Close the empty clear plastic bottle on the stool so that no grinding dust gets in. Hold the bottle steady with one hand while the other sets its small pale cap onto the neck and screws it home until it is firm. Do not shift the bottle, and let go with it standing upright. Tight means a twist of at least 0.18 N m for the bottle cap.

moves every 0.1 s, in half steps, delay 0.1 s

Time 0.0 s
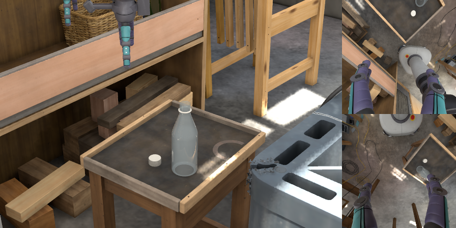C530 R480601483500600500493500600083t500450596i508549597m492549597e437546449 L444606546500600500507500400083t500550596i508451597m492451597e408536514

hold
R500504500 L500504500
R500516500e500518500 L500516500e500518500
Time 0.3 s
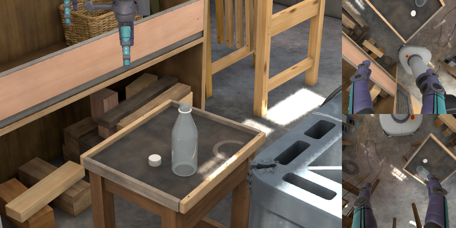C530 R480601483500600500493500600083t500450596i508549597m492549597e437546449 L444606546500600500507500400083t500550596i508451597m492451597e408536514

R500534500e500536500 L500534500e498536500
R500546500e500546500 L500546500e500546500
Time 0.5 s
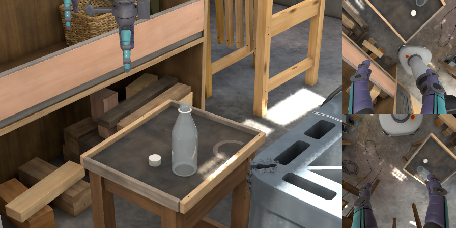C530 R480604483500600500493500600083t500450596i508549597m492549597e437547449 L444609546500600500507500400083t500550596i508451597m492451597e409537514

R500552500e502546500 L500554500e506544502
R498550500e502544500 L500550500e504542502
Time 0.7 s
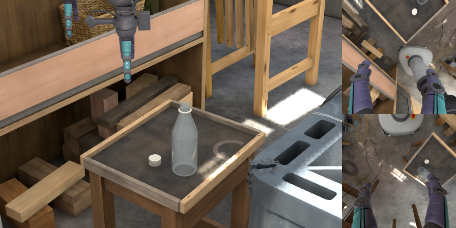C530 R480609483500600500493500600083t500450596i508549597m492549597e437552449 L445614546500600500507500400083t500550596i508451597m492451597e409542514

R498544500e500542500 L500544500e500542500
R500540500e500542500 L498540500e498542498
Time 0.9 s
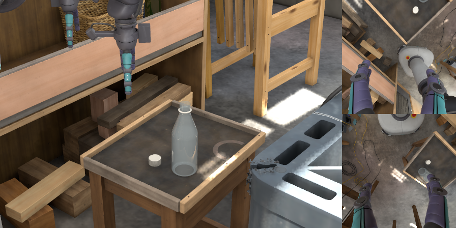C530 R480614483500600500493500600083t500450596i508549597m492549597e438557449 L445619546500600500507500400083t500550596i508451597m492451597e409546515

R500540500e500542500 L498540500e498542498
R500532500e498540500 L500532500e494542498
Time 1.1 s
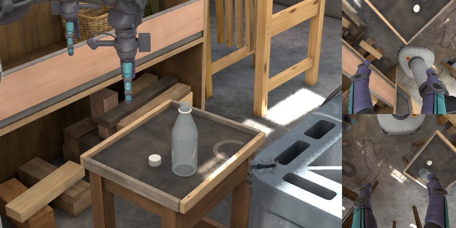C530 R480619483500600500493500600083t500450596i508549597m492549597e437561449 L444624546500600500507500400083t500550596i508451597m492451597e409551515

R500516500e496528500 L500516500e494530498
hold
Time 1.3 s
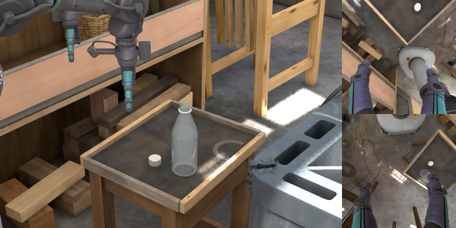C530 R480622483500600500493500600083t500450596i508549597m492549597e437566449 L444627546500600500507500400083t500550596i508451597m492451597e409555514

hold
hold
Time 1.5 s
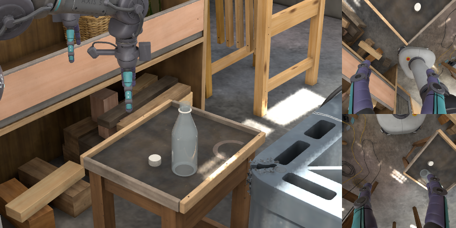C530 R480622483500600500493500600083t500450596i508549597m492549597e437567449 L444627546500600500507500400083t500550596i508451597m492451597e408557514

hold
R498512506503496490500t500501500 L512502495500498500500t500499500i500501500m500501500e506500508
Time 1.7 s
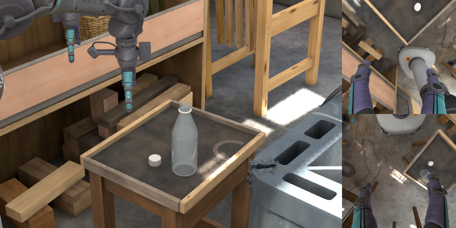C530 R480622483500600500493500600083t500450596i508549597m492549597e437567449 L444627546500600500507500400083t500550596i508451597m492451597e408557514

R495524512507492480500t500504500i500496500m500496500 L527504491500494500500t500496500i500504500m500504500e511498515
R495532516509490474500t500505500i500495500m500495500 L537504488500492498500t500492500i500508500m500508500e517500517
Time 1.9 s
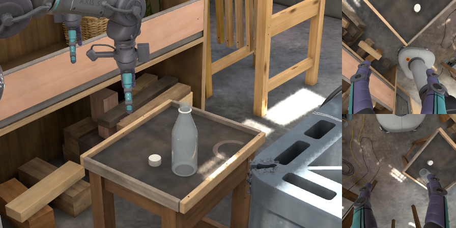C530 R480624484505600502491499600083t500451596i508549597m492549597e437567449 L446627546500600500508500400083t500549596i508451597m492451597e409557515

R495538518512490471500t500505500 L541504486500490498500t500490500i500510500m500510500e519502515
R495540520512488467500t500502500i500499500m500499500 L543504484498490500500t500489500i500511500m500511500e523506515
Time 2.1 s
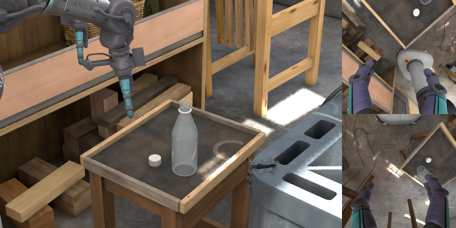C530 R480626485512599504488497599081t500454596i508546597m492546597e435565449 L449628545500600500510500401080t500546596i508455597m492455597e410557516

R495540520512488467500t500510502i500493502m500493502 L545506484498490500500t500491500i500511500m500511500e525508515
R495540520512488467500t500499500i500499500m500499500 L545506484500490498500t500493500i500511500m500511500e525508515
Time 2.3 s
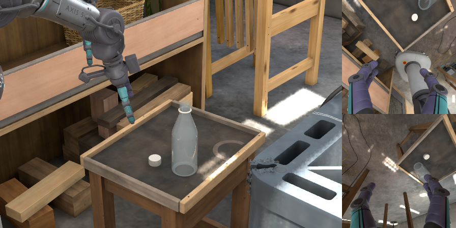C530 R479632488526596511482494598077t500456596i508544597m492544597e433563450 L455628543500600499515499401064t500538596i508463597m492463597e413557518

R495540520512486467500t500503501i500497501m500497501 L545506486500490498500t500495500i500504500m500504500e525508515
R495540522512486469500t500512501i500490501m500490501 L545506486498490498500t500495500i500504500m500504500e527510516
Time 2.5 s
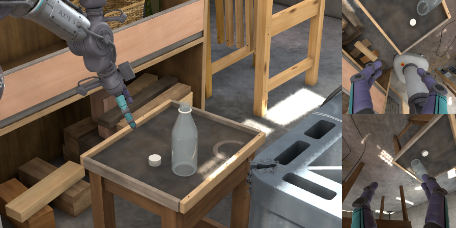C530 R479636490537591516477492597071t500459597i508541598m492541598e431563453 L460629541501600500519500402053t500534596i508469597m492469597e415558520

R493540522514486471500t500499499i500501499m500501499 L543506486498492498500t500497500i500501500m500501500e527512516
R493534522513488477500t500507500i500495500m500495500e478516565 L535504488500492498500t500496500i500509499m500509499e521510511
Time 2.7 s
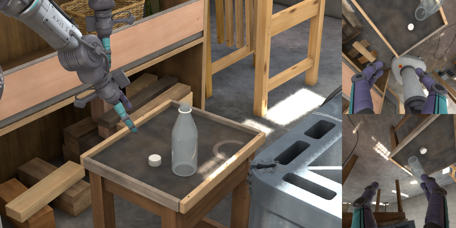C530 R478640492546586522471491595062t500464598i508537599m492537599e428562460 L465630540502600499522499403050t500531596i508470597m492470597e418559521

R497524514509492478500t500492498i500506498m500506498e496516536 L529504490500494500500t500503500i500501500m500501500e518508509
R504520508505494478500e509514519 L525504491500494500500t500500499i500501500m500501500e518508509
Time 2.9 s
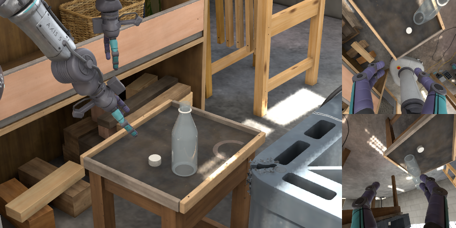C530 R478644494552581528466489594062t500464598i508537598m492537598e425564467 L468630538502600499525499403045t500530596i508474597m492474597e421560523

R501522510505494478500e515518513 L525504491500494498500t500499499i500497500m500497500e518510509
R499530516509492474500e530528508 L533506490500492498500t500497500i500499500m500499500e521514511
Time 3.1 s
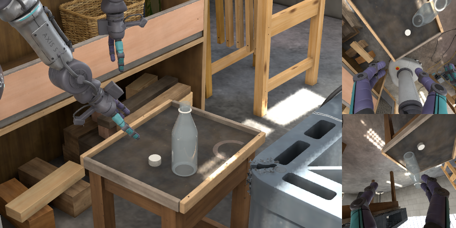C530 R478646495558576530464491593071t500459597i508541597m492541597e426566469 L471631537502600499527499404046t500531596i508473597m492473597e423561523

R499538518512488471500e542538506 L541510486500492500500e528520510
R501540520512488469500e550550505 L543512486498490500500
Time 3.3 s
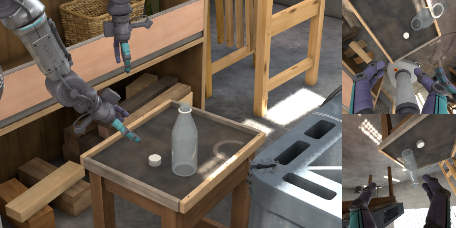C530 R478649497564569535460491591073t500458596i508542597m492542597e429568470 L475631536503600499530498405045t500529596i508473597m492473597e425563525

R499540522512488467500e552558505 L543512486498490498500t500499500
R501540522512488467500e552566503 L543514486500490498500
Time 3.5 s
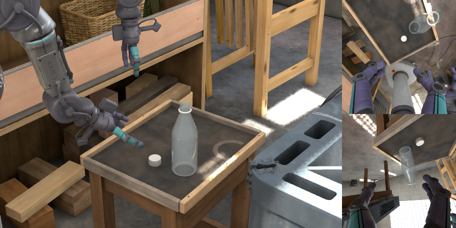C530 R478653499570559540455493589074t500457596i508542597m492542597e434574471 L479633535503600498533498406045t500528596i508473597m492473597e428565525

R503540522512486467500e548574503 L541518486500490498500
R507536522512488469500e540576502 L537522488500490498500
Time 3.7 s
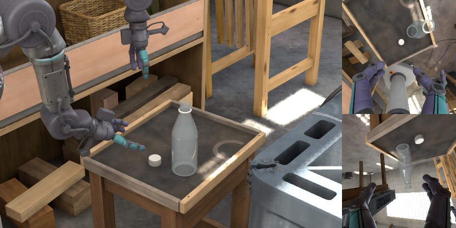C530 R479658502574549546450495586074t500457596i508542597m492542597e439581471 L484634533503600499537498407044t500528596i508473597m492473597e432568525

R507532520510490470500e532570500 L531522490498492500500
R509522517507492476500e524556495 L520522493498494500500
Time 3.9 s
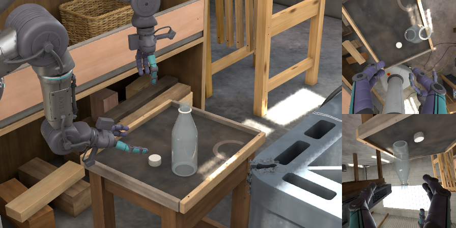C530 R480661504577538551446497584074t500457596i508542597m492542597e444589471 L488637532504600499540497408044t500528596i508473597m492473597e435572524

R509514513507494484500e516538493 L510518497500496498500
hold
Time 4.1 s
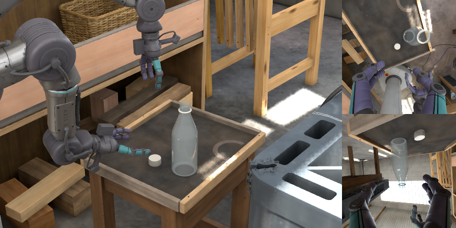C530 R481663506578531554443500582074t500457596i508542597m492542597e446595471 L490639531504600498542497409044t500528596i508473597m492473597e437575524

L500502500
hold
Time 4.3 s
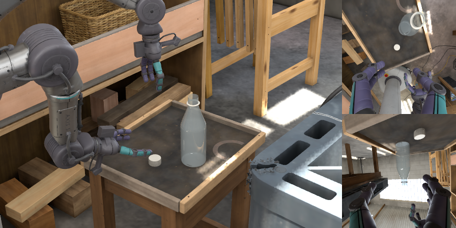C530 R481664506578529555443500582074t500457596i508542597m492542597e447597471 L490640531504600498542497409044t500528596i508473597m492473597e437575524

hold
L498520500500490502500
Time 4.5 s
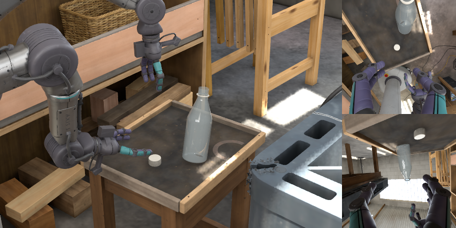C530 R481664506578529555443500582074t500457596i508542597m492542597e447597471 L490640531504600499542497409044t500528596i508473597m492473597e437575524

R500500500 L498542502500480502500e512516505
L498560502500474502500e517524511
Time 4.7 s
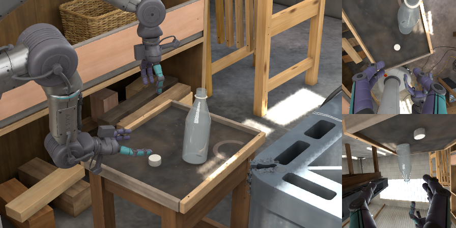C530 R481664506578529555443500582074t500457596i508542597m492542597e447597471 L490643531504600499546497411044t500528596i508473597m492473597e438576524

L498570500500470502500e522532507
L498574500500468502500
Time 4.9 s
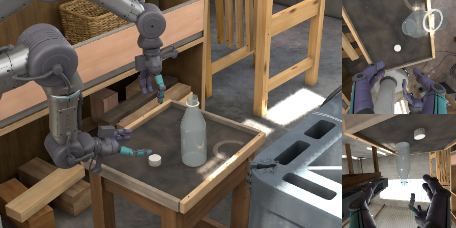C530 R481664506578529555443500582074t500457596i508542597m492542597e447597471 L490650532503600499555497417044t500528596i508473597m492473597e440578525

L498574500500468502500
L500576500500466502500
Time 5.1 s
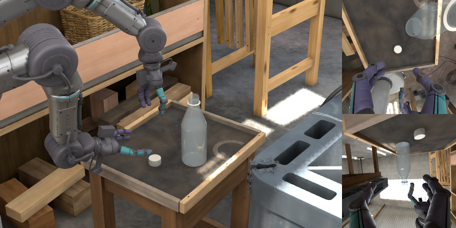C530 R481664506578529555443500582074t500457596i508542597m492542597e447597471 L489658531502600499565498424044t500528596i508473597m492473597e442583525

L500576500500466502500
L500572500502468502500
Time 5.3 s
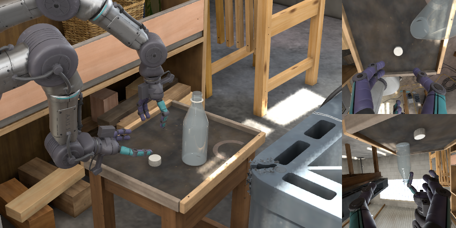C530 R481664506578529555443500582074t500457596i508542597m492542597e447597471 L489666532501600499574498432044t500528596i508473597m492473597e445588525

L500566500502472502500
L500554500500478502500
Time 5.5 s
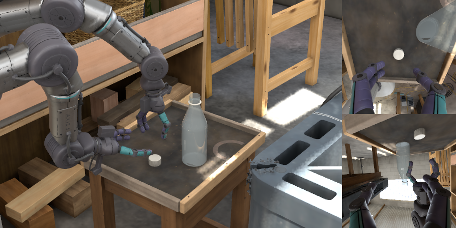C530 R481664506578529555443500582074t500457596i508542597m492542597e447597471 L489674532500600500581500441044t500528596i508473597m492473597e447594524

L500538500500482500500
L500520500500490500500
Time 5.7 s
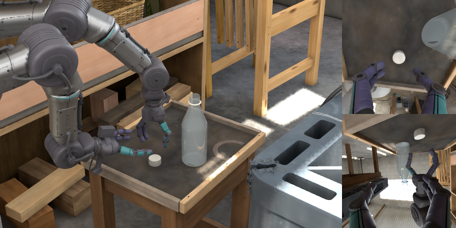C530 R481664506578529555443500582074t500457596i508542597m492542597e447597471 L489679532500600500585500448044t500528596i508473597m492473597e448599524

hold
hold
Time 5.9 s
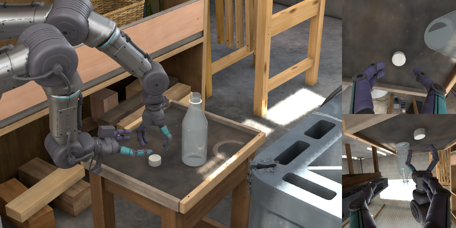C530 R481664506578529555443500582074t500457596i508542597m492542597e447597471 L489681532500600500587500450044t500528596i508473597m492473597e448601524

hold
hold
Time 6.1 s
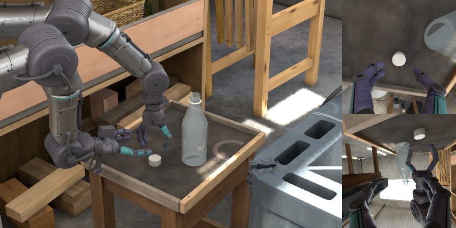C530 R481664506578529555443500582074t500457596i508542597m492542597e447597471 L489681532500600500587500450044t500528596i508473597m492473597e448601524

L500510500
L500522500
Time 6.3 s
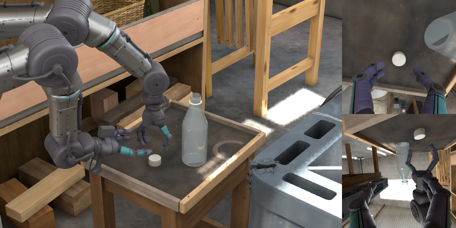C530 R481664506578529555443500582074t500457596i508542597m492542597e447597471 L490681532500600500587500450044t500528596i508473597m492473597e448601524

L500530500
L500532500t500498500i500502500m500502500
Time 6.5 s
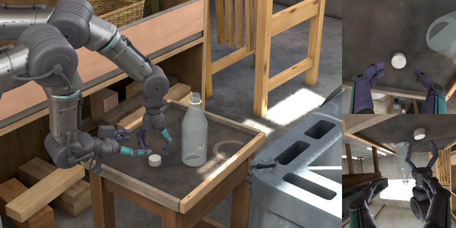C530 R481664506578529555443500582074t500457596i508542597m492542597e447597471 L490684532500600500587500450044t500528596i508473597m492473597e449603525

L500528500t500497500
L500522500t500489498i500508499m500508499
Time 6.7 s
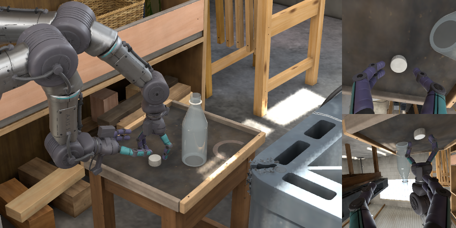C530 R481664506578529555443500582074t500457596i508542597m492542597e447597471 L490687532500600500587500450043t500527596i508473597m492473597e449606525

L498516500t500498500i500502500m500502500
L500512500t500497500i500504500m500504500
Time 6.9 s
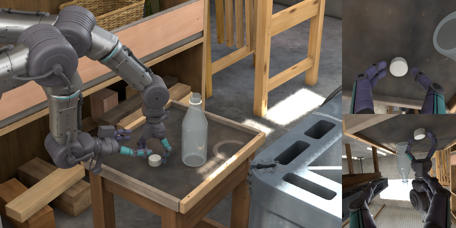C530 R481664506578529555443500582074t500457596i508542597m492542597e447597471 L490689532500600500587500450034t500522595i508477596m492477596e449608525

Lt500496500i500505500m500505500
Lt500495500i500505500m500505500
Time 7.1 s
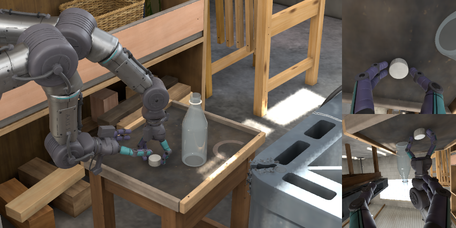C530 R481664506578529555443500582074t500457596i508542597m492542597e447597471 L490691532500600500587500450033t500522596i508478597m492478597e449610525

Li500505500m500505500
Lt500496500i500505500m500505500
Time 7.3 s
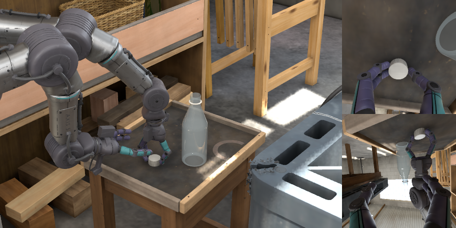C530 R481664506578529555443500582074t500457596i508542597m492542597e447597471 L490691532500600500587500450027t500519596i508481597m492481597e449610525

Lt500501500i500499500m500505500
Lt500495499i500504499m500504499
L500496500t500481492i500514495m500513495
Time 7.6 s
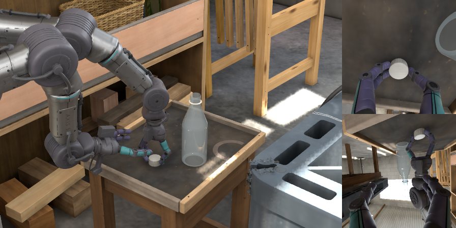C530 R481664506578529555443500582074t500457596i508542597m492542597e447597471 L490691532500600500587500450026t500519596i508482597m492483597e449610525

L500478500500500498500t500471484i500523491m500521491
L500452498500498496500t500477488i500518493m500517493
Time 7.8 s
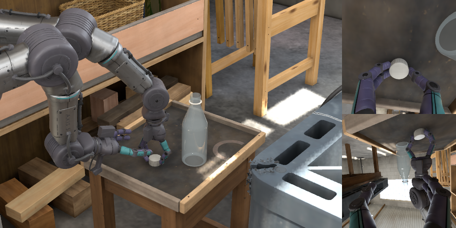C530 R481664506578529555443500582074t500457596i508542597m492542597e447597471 L490690532500600500587500450023t500518596i508482596m492484597e449610525

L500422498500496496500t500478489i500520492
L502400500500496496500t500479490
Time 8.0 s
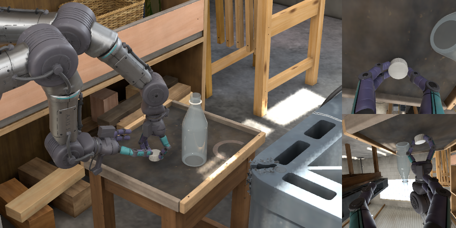C530 R481664506578529555443500582074t500457596i508542597m492542597e447597471 L490687532501600500587499450021t500516595i508482596m492484596e449605525

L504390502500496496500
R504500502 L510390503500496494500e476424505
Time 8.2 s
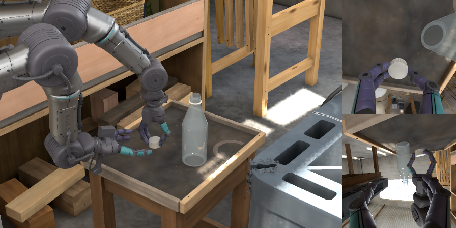C530 R481664506578529555443500582074t500457596i508542597m492542597e447597471 L490675532503600500588497452021t500516595i508482596m492484596e447596523

R521502519500498500500e509510488 L518392503498496494500e475438511
R542504540500496500500e517522477 L528394504498496494500e481458509
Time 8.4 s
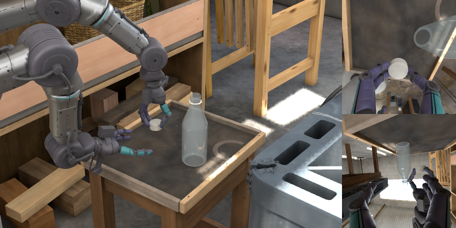C530 R481664506578529555443500582074t500457596i508542597m492542597e447597471 L491664532505600500588496453021t500516595i508482596m492484596e445588523

R561506555498494500500e519538475 L546406506500496494500
R573506564e517550477 L564420509500496494500
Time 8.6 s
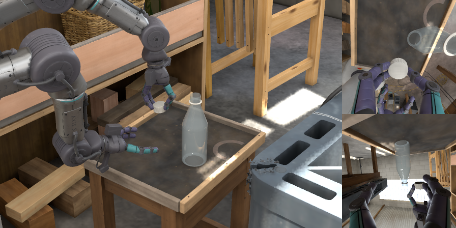C530 R486664511578529556442500581074t500457596i508542597m492542597e449600468 L494652532507600500589493455021t500516595i508482596m492484596e442583524

R575506566500496500500e511562491 L564452509500496496500
R571506562500494500500t500501500i500499500m500499500e502570502 L554480507
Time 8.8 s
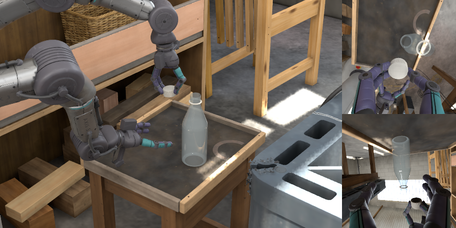C530 R493665517577529557440500580074t500457596i508542597m492542597e451605466 L500643533510600500589491456021t500516595i508482596m492484596e443585526

R563506556t500502500e492572508 L536496506500498498500
R557504551500496500500t500509501i500493501m500493501e481578521 L516498503
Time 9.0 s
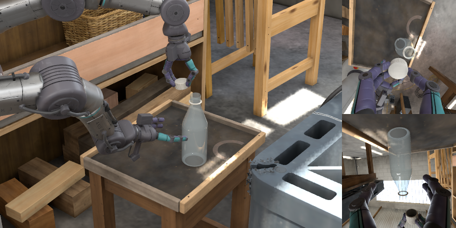C530 R501666524575529559439500579074t500457596i508542597m492542597e451612466 L506641534510599500590491457021t500516595i508482596m492484596e447592530

R544502538t500501500i500498500m500498500e473568527
R527498523500498500500t500503501i500496501m500496501e477548523
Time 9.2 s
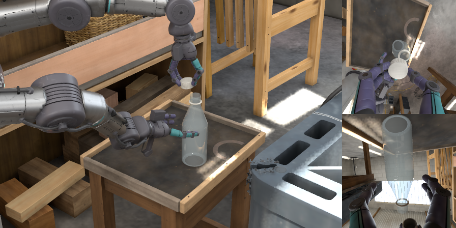C530 R507667530575529560437500578069t500460596i508540597m492540597e449621468 L508641534511599500590490458021t500516595i508482596m492484596e448596531

R514486529502496498500t500512500i500490501m500490501e471544524
R513494515500498498500t500499500i500499500m500499500e464548528
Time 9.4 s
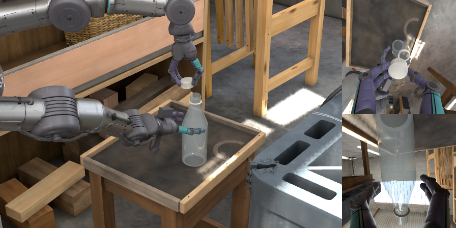C530 R510667533574530560437500577066t500461597i508538597m492538597e447626471 L508641534511599500590490457021t500516595i508482596m492484596e448596531

R512510493498502502500t500497499i500503499m500503499e473532519 L500500500
R507510488498504502500t500493499e490512507
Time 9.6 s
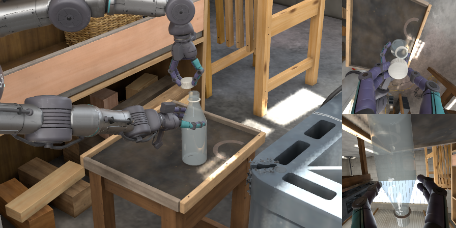C530 R511666535573529562436500577054t500468597i508533598m492533598e443631474 L508641534511599500590490457021t500516595i508482596m492484596e448596531

hold
Rt500502500i500499500m500499500
